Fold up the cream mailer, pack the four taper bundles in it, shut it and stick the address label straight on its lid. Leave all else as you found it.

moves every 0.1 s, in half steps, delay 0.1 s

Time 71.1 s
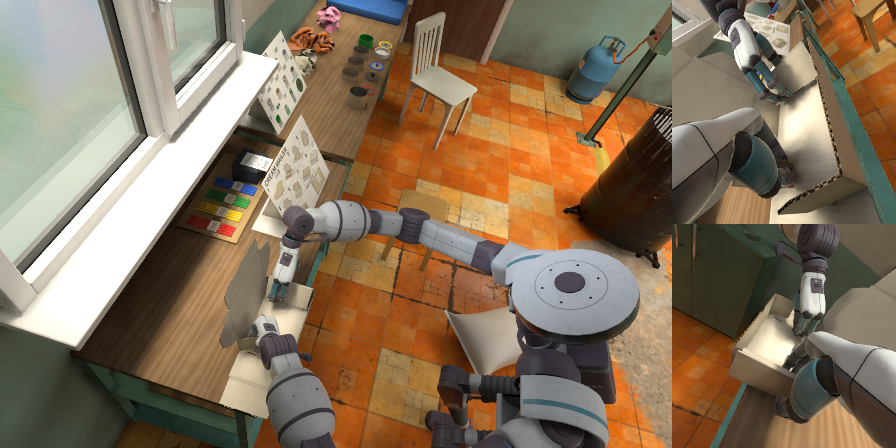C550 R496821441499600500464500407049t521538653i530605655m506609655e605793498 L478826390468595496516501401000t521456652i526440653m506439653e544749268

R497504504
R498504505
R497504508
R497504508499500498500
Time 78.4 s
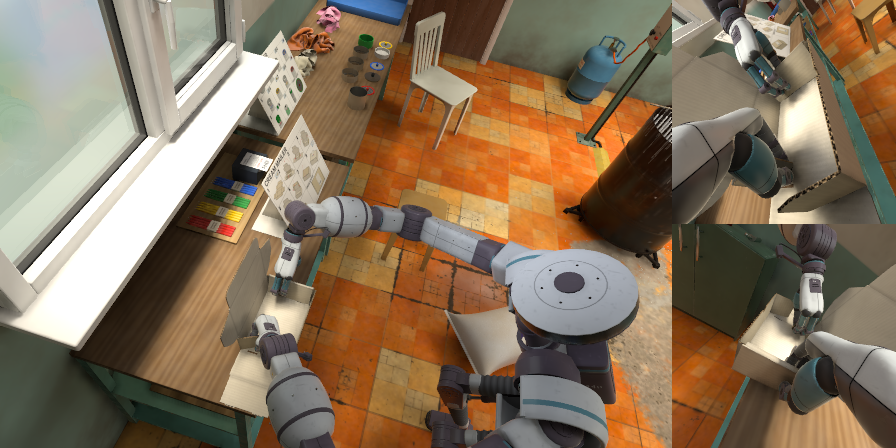C550 R498820446500600500464500407017t524562646i530598655m506602655e607791501 L478826391469595497516502401000t521456652i526439653m506439654e544749268

Rt501506497i499479496m500491498
R500500509
R498500505m500491498
R496502502
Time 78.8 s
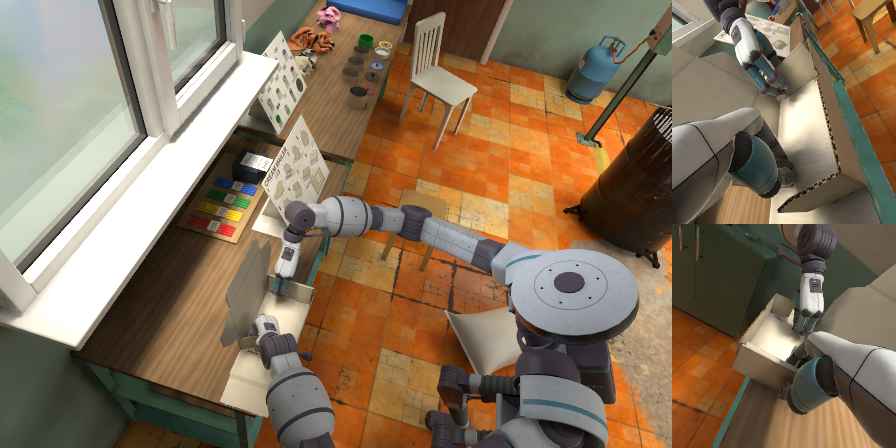C550 R498820446500600500464500407016t524563646i530597655m506600654e607792501 L478826391469595497516502401000t521456652i526439653m506439654e544749268

R495502498t501507497
R495504498
R494504496t501509496
R496506495t501511495m500494499
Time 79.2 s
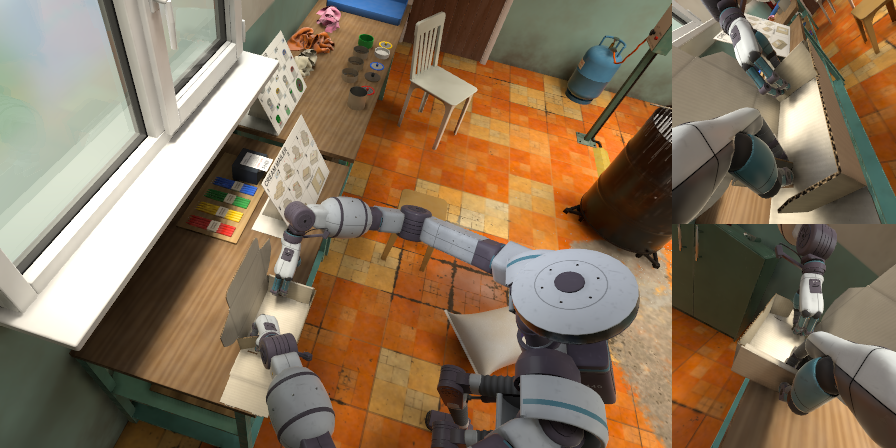C550 R497820445500600500464500407016t523560647i530595654m506598654e606792500 L478826391468595496516501401000t521456652i526439653m506439654e544749268

R495508494i500483497
R494510492t502513494
R493512490
R493512490t502515493i500485497
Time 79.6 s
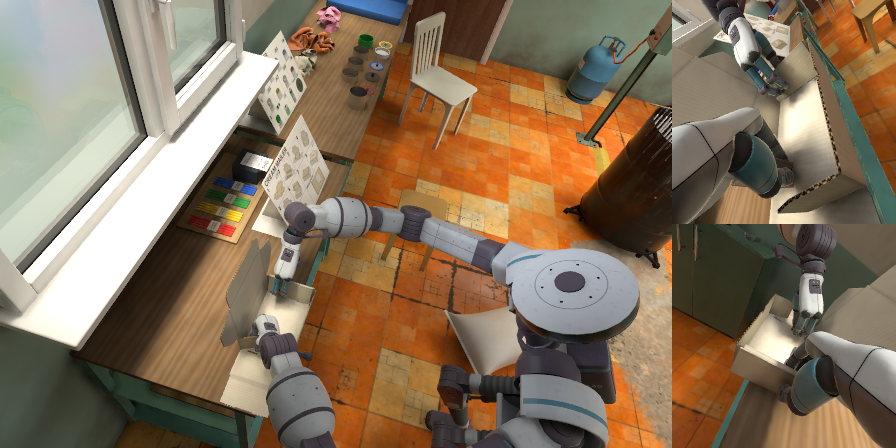C550 R497820444500600500464500407016t523558648i530592654m506596653e606792500 L478826391468595496516501401000t521456652i526439653m506439653e544749268

Rm500497500
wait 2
R496514495t502517493 L497526493t502481494i503513495m500506497
R496516497 L497520493t501494499i501503499m500502499
R496516502 L497514495t500501500i499500500m500500499
